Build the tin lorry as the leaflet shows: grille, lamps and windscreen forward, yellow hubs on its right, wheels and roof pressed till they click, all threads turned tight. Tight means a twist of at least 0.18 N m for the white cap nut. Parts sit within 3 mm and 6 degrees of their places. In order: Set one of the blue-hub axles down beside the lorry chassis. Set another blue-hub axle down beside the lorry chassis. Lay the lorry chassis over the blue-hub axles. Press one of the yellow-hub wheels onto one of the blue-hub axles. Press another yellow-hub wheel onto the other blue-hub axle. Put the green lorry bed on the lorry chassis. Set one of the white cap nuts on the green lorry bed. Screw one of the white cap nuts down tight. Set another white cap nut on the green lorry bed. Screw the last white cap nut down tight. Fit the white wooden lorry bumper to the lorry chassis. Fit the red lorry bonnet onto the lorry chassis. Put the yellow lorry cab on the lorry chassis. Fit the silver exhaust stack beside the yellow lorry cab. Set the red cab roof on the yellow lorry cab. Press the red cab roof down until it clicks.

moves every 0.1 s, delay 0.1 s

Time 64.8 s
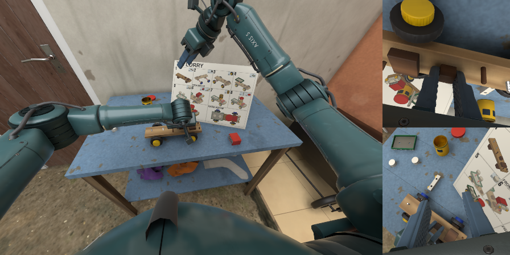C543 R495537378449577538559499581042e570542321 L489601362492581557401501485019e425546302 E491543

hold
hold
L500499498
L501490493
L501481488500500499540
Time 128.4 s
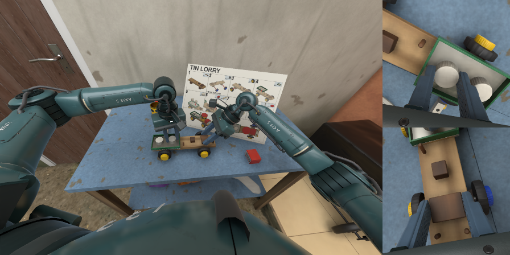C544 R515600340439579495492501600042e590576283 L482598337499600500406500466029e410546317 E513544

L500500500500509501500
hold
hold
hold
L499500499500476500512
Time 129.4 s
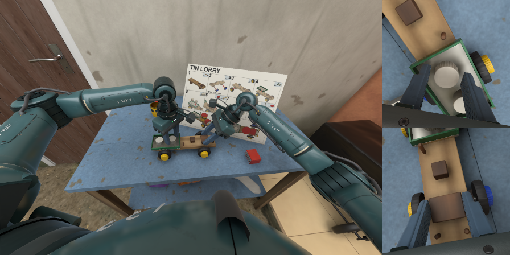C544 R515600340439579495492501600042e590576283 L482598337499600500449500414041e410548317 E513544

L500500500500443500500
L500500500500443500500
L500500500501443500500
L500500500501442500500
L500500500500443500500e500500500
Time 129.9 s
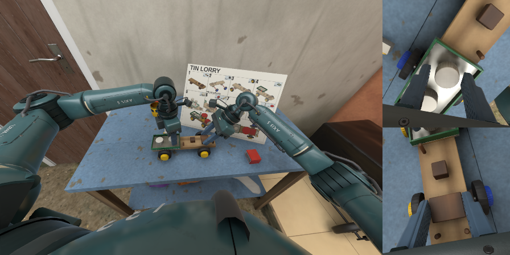C544 R515600340439579495492501600042e590576283 L482599337499600500553501415041e410549317 E513544

L500500500500443500500
L500500500500443500500
L500500500500443500500
L500500500500442500500
L500500500501443500500
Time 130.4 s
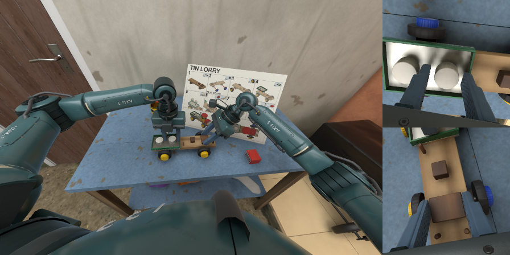C544 R515600340439579495492501600042e590576283 L481599337499600500600501509041e411550316 E513544

L500500500501443500500
L500500500500443500500
L500500500500443500500e500501500
L500500500500451500485
L500500500500492500500
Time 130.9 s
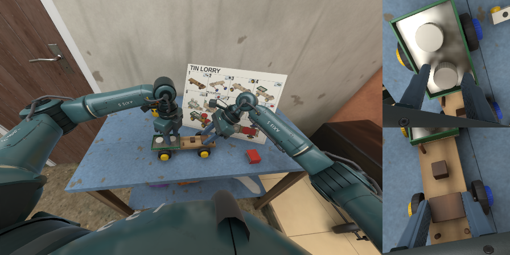C544 R515600340439579495492501600042e590576283 L481599337499600500538500593041e411552316 E513544

L500500500500535500500
L500500500500555500500
L500500500499559500500
L500500499499558500494
L500500499500558500500
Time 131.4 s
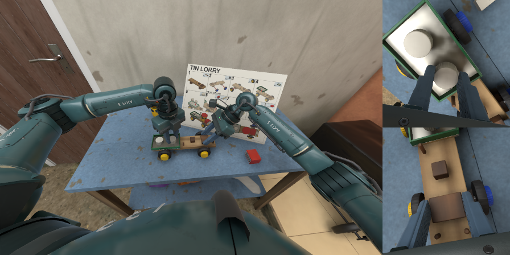C544 R515600340439579495492501600042e590576283 L482598337499600500579501561030e411551316 E513544

L500500500500559501500
L500500500500559501500e499493501
L500500500500558500500
L499500500500558501500
L499500500500558501500
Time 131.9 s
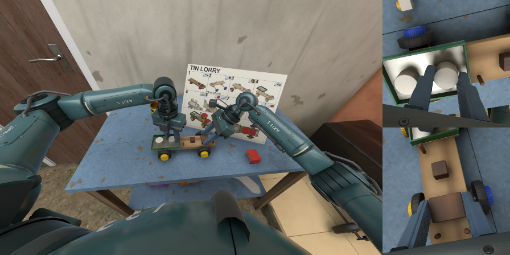C544 R515600340439579495492501600042e590576283 L482599337500600500590500456029e410549316 E513544

L499500500500558501500
L499500500500558501500
L499500500500559500500
L499500500500559500500
L499500500500558501500
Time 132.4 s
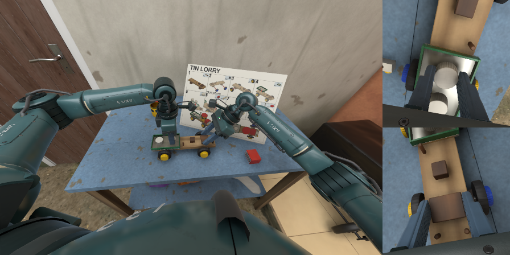C544 R515600340439579495492501600042e590576283 L482599337500600500499500400029e410548317 E513544

L499500501500558501500
L500500501500559501500e500494501
L499500500499558501500
L499500500499558501500
L499500500499559501500
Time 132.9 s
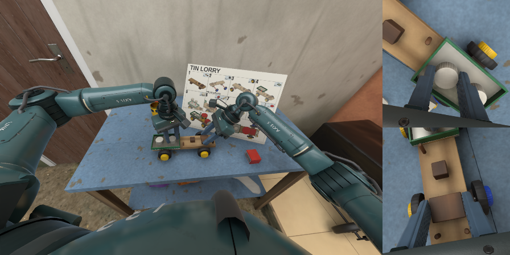C544 R515600340438579495493501600042e590576283 L482599337499600500410500457029e410546317 E513544

L499500500500559501500
L500500500500558501500
L500500500500554501500
L500500500500534501500
hold
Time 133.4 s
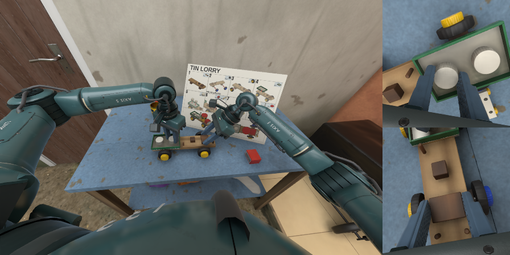C544 R515600340438579495493501600042e590576283 L482599337500600500420500561029e410546317 E513544

hold
hold
L500499500500476500512
L500499500501451500500e500499500
L500499501501442501500
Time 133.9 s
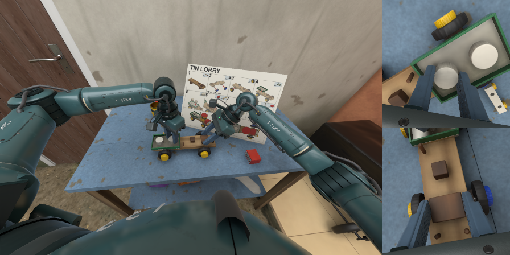C544 R515600340439579495492501600042e590576283 L482599337499600500418500557029e410546317 E513544

L500500500500441500500
L500501500500441500500
L500500500501442500500
L500500500501442500500
L500500500500444500500e500501500
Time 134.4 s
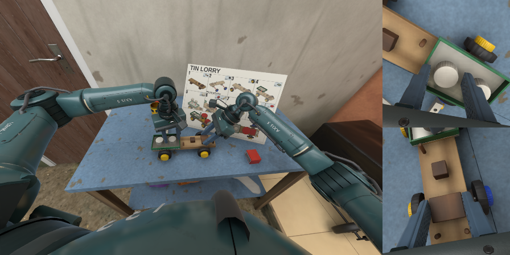C544 R515600340439579495492501600042e590576283 L482599337499600500413499451041e411547317 E513544

L500500500500458500500
L500500500501473500500
L500500500501479500500
L500500500500480500500
L500500500500481499500
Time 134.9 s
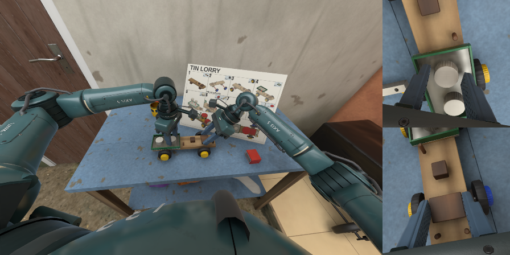C544 R515600340439579495492501600042e590576283 L481598337499600500468500405041e410547317 E513544

L500500500500479499500
L500500500500465500500
L500500500500449500500e500500500
L500500500500443500500
L500500500500442500500
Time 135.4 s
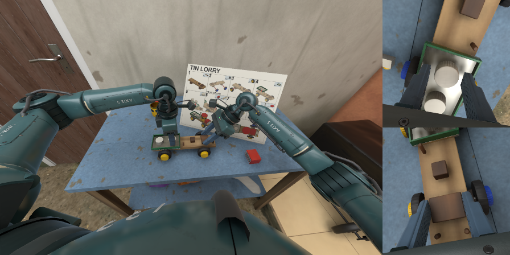C544 R515600340439579495492501600042e590576283 L481598337499600500529500404041e410548317 E513544

L500500500501441500500
L500500500501441500500
L500500500500442500500
L500500500500442500500e500501500
L500500500500442500500
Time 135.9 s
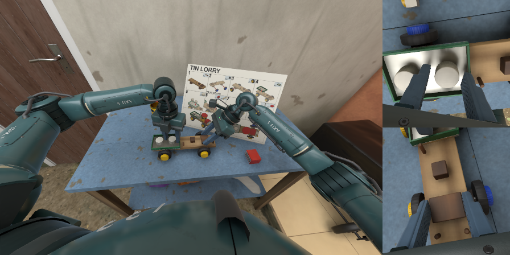C544 R515600340439579495492501600042e590576283 L481599337499600500599501484041e411550316 E513544

L500500500500442500500
L500500500501441500500
L500500500501441500500
L501500500500442500500
L500500500500450500485
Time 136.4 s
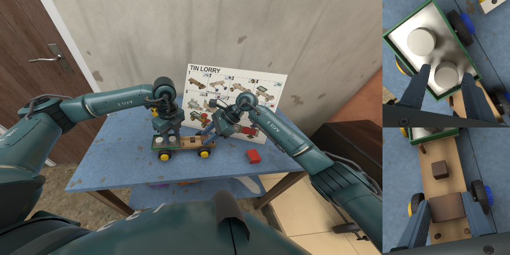C544 R515600340439579495492501600042e590576283 L481598337499600501557500582041e411552316 E513544

L500500500500491500500e499498500
L500500500500535500500
L500500500499555500500
L500500500499558500494
L500500500500558500500
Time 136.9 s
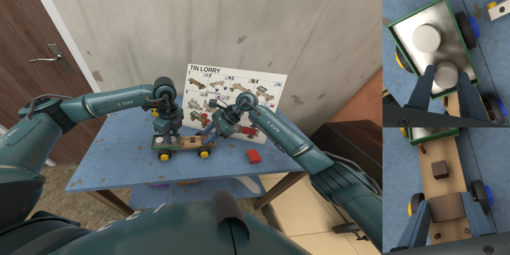C544 R515600340439579495492501600042e590576283 L482598337499600500554500584030e411552316 E513544

L500500499500559500500
L500500499500559501500
L500500500500558501500
L499500500499558501500e499493501
L499500500499559501500
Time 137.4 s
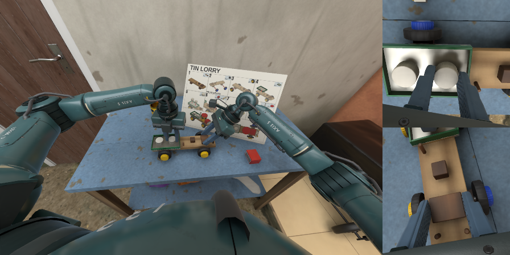C544 R515600340439579494492501600042e590576283 L482599337500600500597500477030e410550316 E513544

L499500500500559501500
L500500500500559500500
L500500500500558500500
L499500500500556500500
L499500500500542501500
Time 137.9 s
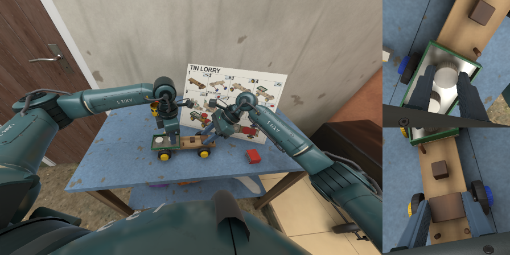C544 R515600340439579495492501600042e590576283 L482598337499600500522500402030e410548317 E513544

L499500500500527501500
L499500500500521500500
L499500500500519500500
L499500500500519500500
L499500500500519501500
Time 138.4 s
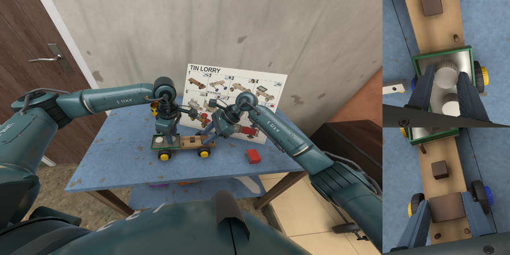C544 R515600340439579495492501600042e590576283 L482598337499600500465500406030e410548317 E513544

L499500500500519501500
L499500501500519500500
L499500501500519500500
L499500500500519501500
L499500500500519501500
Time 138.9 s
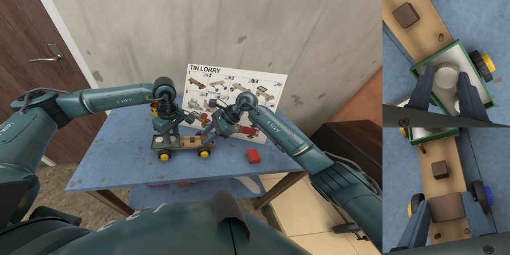C544 R515600340439579495493501600042e590576283 L482598337500600500433500426030e410547317 E513544

L499500500500522500500e499495500
L499500500500536500500
L500499500500550501500
L500499500500557501500
L500500500499556501500
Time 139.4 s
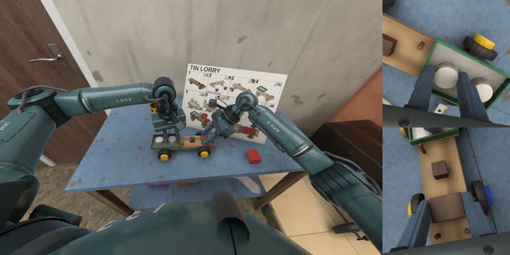C544 R515600340438579495493501600042e590576283 L482598337499600500402500478030e410546317 E513544

L499500500499542501500
L499500500500527501500
L500500500500520500500
L500500500500519500500
L500499500500519501500
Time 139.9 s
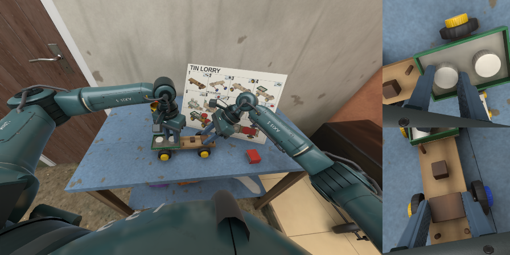C544 R515600340438579495493501600042e590576283 L482599337500600500412500548030e410545317 E513544

L500499500500518501500
L500500501500511500500
hold
hold
L500499500501475500511
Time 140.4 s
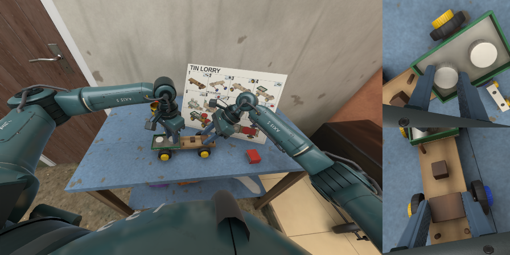C544 R515600340439579495493501600042e590576283 L482599337499600500427500568030e410545317 E513544

L500499500501451500500
L500500500500443500500e500500500
L500501500500442500500
L500500500500441500500
L500500499500441500500
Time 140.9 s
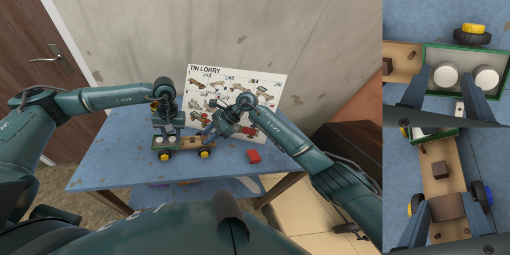C544 R515600340439579495493501600042e590576283 L481599337499600500400499494041e410546317 E513544

L500500500501441500500
L500500500501442500500
L500500500500442500500e499498500
L500500500500442500500
L500500500500441500500
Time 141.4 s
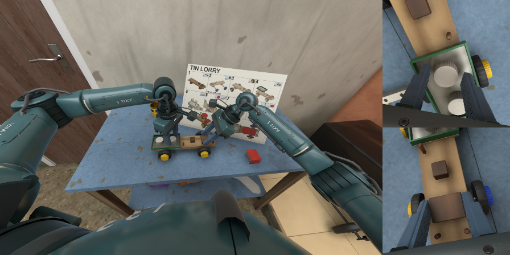C544 R515600340439579495493501600042e590576283 L482599337499600500462500407041e410547317 E513544

L500500500500441500500
L500500500501441500500
L500500500501442500500
L500500500500442500500
L500500500500442500500
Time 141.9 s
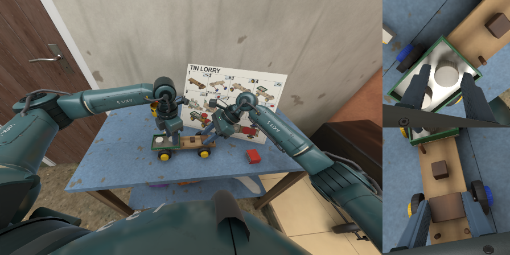C544 R515600340439579495493501600042e590576283 L481598337499600500567501426041e410549317 E513544

L500500500501442500500
L500500500501444500500
L501500500500458500500e499499500
L501500500500473500500
L500500500500479500500
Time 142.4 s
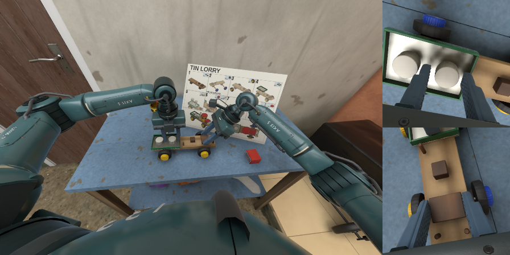C544 R515600340439579495493501600042e590576283 L482599337499600500598501518041e411550316 E513544

L500500500500481500500
L500500500500481500500
L500500500500478500500
L500500500500465500500
L500500500500450500500
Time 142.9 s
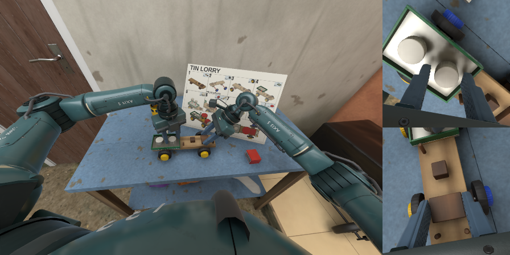C544 R515600340439579495493501600042e590576283 L482599337499600500583501555041e411551316 E513544

L500500500501443500500
L500500500501450500485
L500500500500491500500
L500500500499536500500
L500500500499555500500
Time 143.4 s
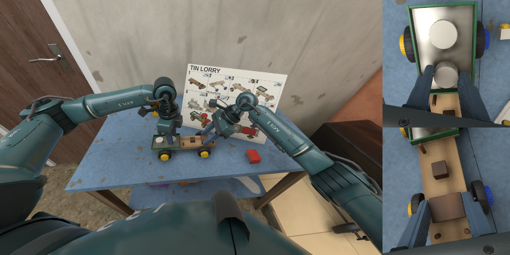C544 R515600340439579495493501600042e590576283 L482599337499600500526500596030e411553316 E513544

L500500500500558500500e499492501
L500500499500558500494
L500500499499558501500
L500500500499559501500
L499500500500559501500
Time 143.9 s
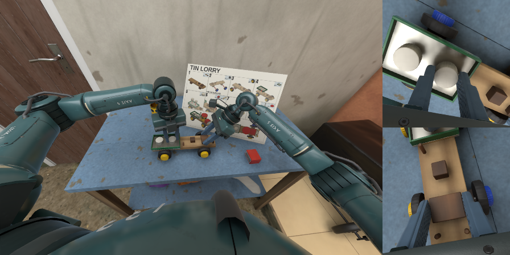C544 R515600340438579494492501600042e590576283 L482598337499600500598500522030e411550316 E513544

L499500500500559500500
L499500500500558501500
L500500500500558501500
L500500500500556501500
L500500500500542501500
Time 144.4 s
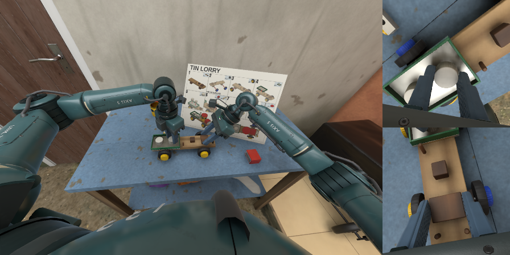C544 R515600340439579495492501600042e590576283 L482598337499600500562500422030e410549316 E513544

L499500500500527500500
L499500500500521500500
L499499500500519501500
L500499500500519501500
L500500500500519500500
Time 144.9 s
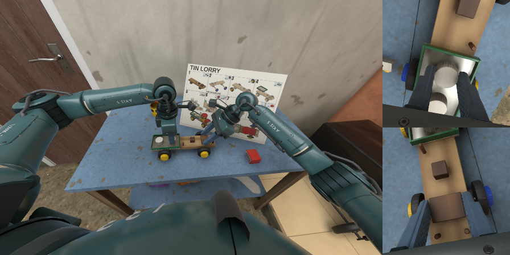C544 R515600340438579495492501600042e590576283 L482598337499600500509500400030e410548317 E513544

L499500500500519500500
L499500500500519500500e499495500
L499499500500519501500
L499499500500519501500
L499500500500519500500
